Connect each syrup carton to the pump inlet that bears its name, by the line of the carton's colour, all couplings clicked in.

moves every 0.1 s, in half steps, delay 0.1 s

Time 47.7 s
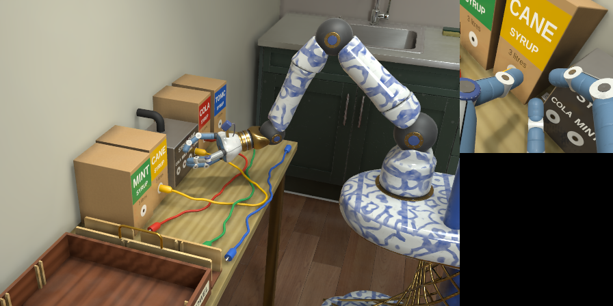C528 R473676572407522470472512595032t500476647i520512646m479511647e568589585

R470510416548458496500
R472512420549458494500
R474514424548458493500
R477518426544460490500
R479518435542462491500
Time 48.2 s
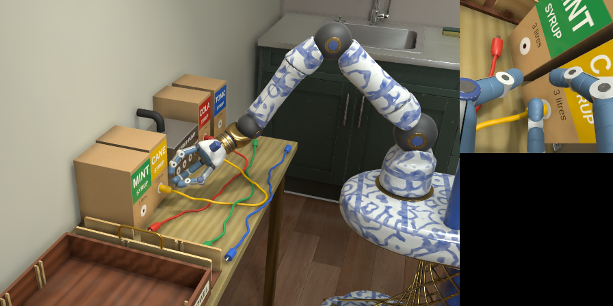C528 R466679549424543451438475574032t500476647i520512646m479511647e565589575

R482516447536468492500
R488514459530474493500
R493512470522482494500
R496506482512490497500
R499502494
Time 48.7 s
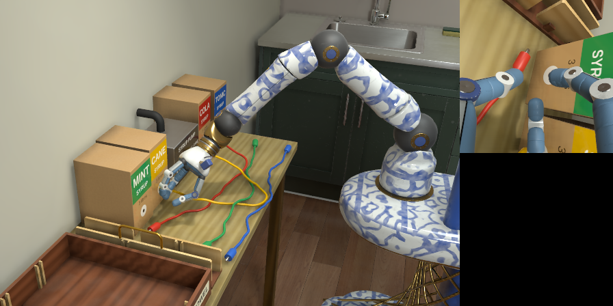C528 R463684536441563449419462545032t500476647i520512646m479511647e562592567

hold
hold
R490512490496502502500
R479524482495504504500
R471536476494506505500
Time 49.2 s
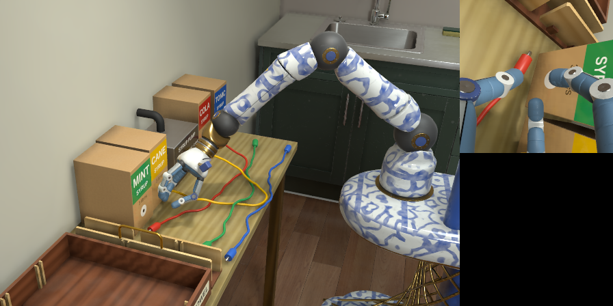C528 R462685535442563449419461544032t500476647i520512646m479511647e561593567

R470540473492506507500
R474540478494506508500
R482536484
R490530490498502503500
R496524495
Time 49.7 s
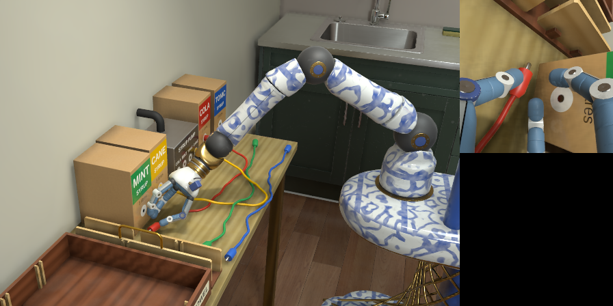C528 R455695529437558449423460549032t500476647i520512646m479511647e554603567

R498520499
R500514500500498500500
R505508496500488500500
R509502494499476502500
R512500494502470501500
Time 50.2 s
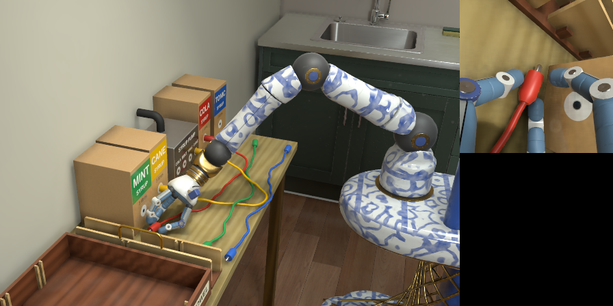C528 R455700528438557446422460547031t500477647i520512646m479512647e551607567

R512500491500468500500
R508500493500474500500
R503500500500484500500t500499500
R502500501500492500500
R500500500t500498500
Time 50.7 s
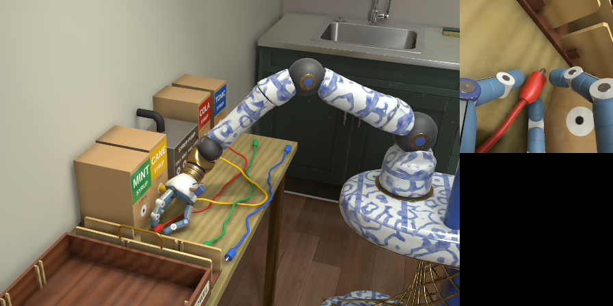C528 R457700526451557434413459529031t500477646i520512646m479512647e549611569

hold
hold
R499502502t500504501i496498500m505498500
R500504503
R499506504i496498500m505498500
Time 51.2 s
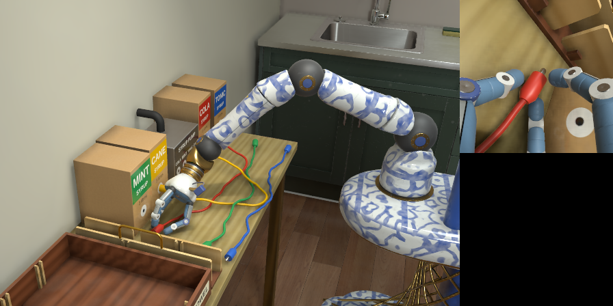C528 R457700526452557433413459527028t500478646i519511647m481511647e549611569

R498506503t500505500i496498500m505497500
Rt500499500i496498500m500499500
Rt500499500i496497500
Ri496497500
Ri496497500
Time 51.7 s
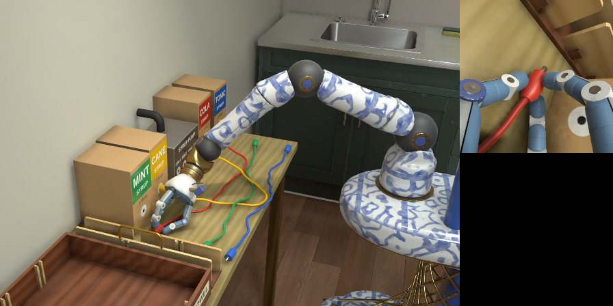C528 R457701527452557433413459528020t500482646i514508647m483511647e549612569

Ri495498500
Ri497499500
Rt500505498i493496496m508494496
Rt500510495i487492491m515490492
Rt500515493i482489487m520488488
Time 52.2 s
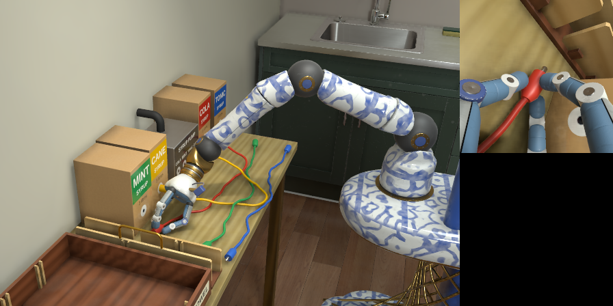C528 R457701527452556433413459528017t500482646i511506647m484510647e549612569

Ri481490487m518488489
Rm515488490
Ri480493487m513487491
R500500503
R500486503500502500500
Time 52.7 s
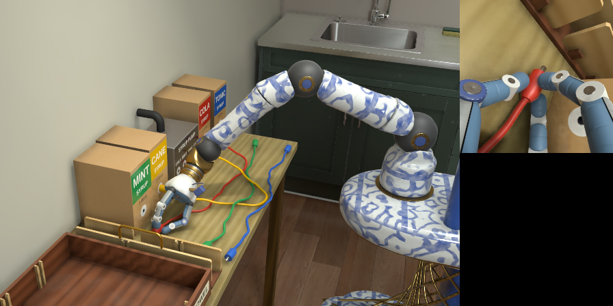C528 R457701527452556433413459528014t500483646i511504646m487510645e549612569

R503466502498502503500
R507436500494506505500t500512494i486494492m511488493
R513412499490508507500t500510496i489496495m508490495
R516386505487514511500
R522372514485522514500
